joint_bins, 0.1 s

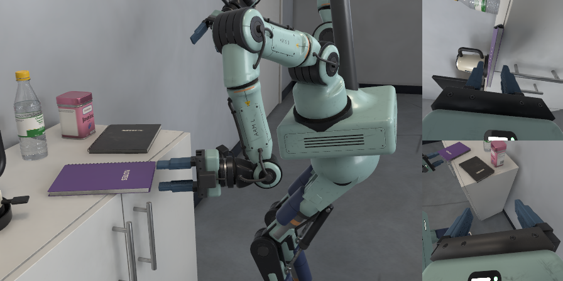R joints -5 -6 -5 130 55 37 56, 317 -77 200, 38 72 -57, 92 -35 18, 94. L joints 66 42 -13 125 -54 -103 90, 202 543 8, 94 34 -2, -2 -1 -100, 40. Torso joints 278. Camera -252 1484 446, 32 -89 -33, -94 -33 -3

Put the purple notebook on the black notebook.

128 128 128 128 128 128 128 255 126 128 130 124 132 133 130 108 128
